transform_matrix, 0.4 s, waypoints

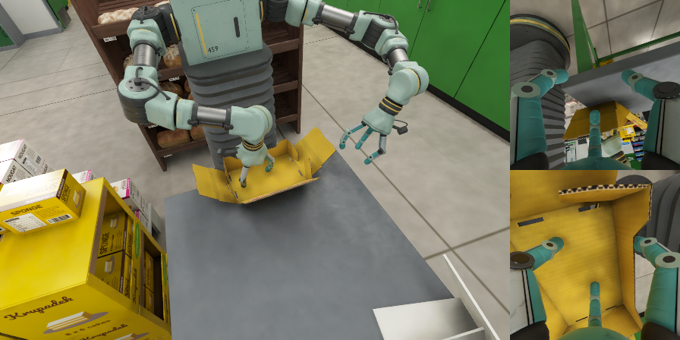R 439 -38 26, -25 -8 -96, -75 65 14, 101, tips 0 -58 147, 52 32 146, -49 28 147. L 504 309 43, 2 -50 -87, 98 18 -8, 85, tips 0 51 146, 44 -25 147, -44 -25 147. Base. Camera 1012 -132 640, -67 13 -73, 29 95 -10
right matrix: -0.616 -0.747 -0.251 0.439 -0.756 0.650 -0.080 -0.038 0.223 0.140 -0.965 0.026; gripper: 0.101; thumb: 0.000 -0.058 0.147; index: 0.052 0.032 0.146; middle: -0.049 0.028 0.147
left matrix: -0.197 0.980 0.016 0.504 0.850 0.179 -0.495 0.309 -0.488 -0.085 -0.868 0.043; gripper: 0.085; thumb: 0.000 0.051 0.146; index: 0.044 -0.025 0.147; middle: -0.044 -0.025 0.147
base: 0.000 0.000 0.000

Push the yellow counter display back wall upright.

right matrix: -0.596 -0.754 -0.275 0.437 -0.761 0.640 -0.107 -0.041 0.257 0.145 -0.956 0.012; gripper: 0.115; thumb: 0.000 -0.066 0.147; index: 0.048 0.021 0.146; middle: -0.068 0.037 0.144
left matrix: -0.192 0.981 0.016 0.506 0.846 0.174 -0.504 0.268 -0.497 -0.083 -0.864 0.041; gripper: 0.086; middle: -0.044 -0.026 0.147
